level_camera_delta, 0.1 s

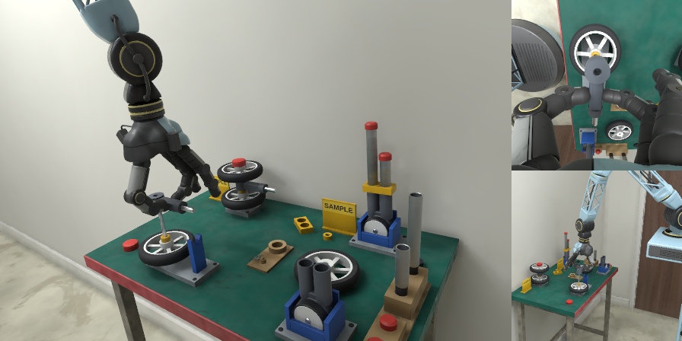R -197 280 639, 3 100 3, 61 -4 79, 14, tips 0 -20 157, 30 95 176, 0 16 159, -30 95 177. Camera 420, -4 33 94, 99 11 0

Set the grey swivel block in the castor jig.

R500511500500500500486t500512494i500500500m500481490r500500500
